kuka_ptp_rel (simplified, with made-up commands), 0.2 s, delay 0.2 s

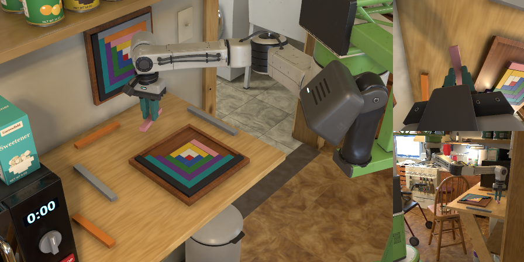R joints 100 78 -91 85 80 -90 116, 593 -537 1056, -2 3 -100, -76 65 3, 19. Torso joints 574. Base. Camera 878 679 1921, -27 -75 -60, -94 34 0

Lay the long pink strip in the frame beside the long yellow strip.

PTP_REL {A1 3.47, A2 -0.68, A3 -0.39, A4 7.48, A5 2.37, A6 -2.05, A7 11.54}
GRIP(0.4)
SET_torso({t1 -1.8})
